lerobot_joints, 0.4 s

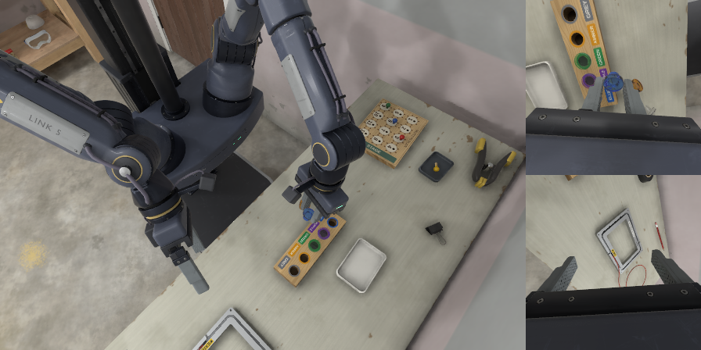R joints -58 0 -50 130 -71 33 172, 433 -258 174, 60 -18 -78, 71 -34 62, 110. L joints -37 48 -23 83 10 55 89, 504 -7 86, -1 -18 -98, -96 28 -4, 29. Torso joints 455. Camera 626 -242 722, -37 32 -87, 73 68 -6
{"right_j1.pos": -58.4, "right_j2.pos": -0.2, "right_j3.pos": -50.0, "right_j4.pos": 129.7, "right_j5.pos": -71.2, "right_j6.pos": 33.4, "right_j7.pos": 171.6, "right_grip.pos": 100, "left_j1.pos": -37.5, "left_j2.pos": 48.1, "left_j3.pos": -22.7, "left_j4.pos": 83.3, "left_j5.pos": 10.0, "left_j6.pos": 55.4, "left_j7.pos": 88.8, "left_grip.pos": 26, "t1.pos": 455.1}

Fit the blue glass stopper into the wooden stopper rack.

{"right_j1.pos": -58.4, "right_j2.pos": -0.2, "right_j3.pos": -50.0, "right_j4.pos": 129.7, "right_j5.pos": -71.1, "right_j6.pos": 33.5, "right_j7.pos": 171.6, "right_grip.pos": 100, "left_j1.pos": -42.8, "left_j2.pos": 56.3, "left_j3.pos": -30.3, "left_j4.pos": 74.6, "left_j5.pos": -1.1, "left_j6.pos": 60.4, "left_j7.pos": 92.1, "left_grip.pos": 0, "t1.pos": 455.2}
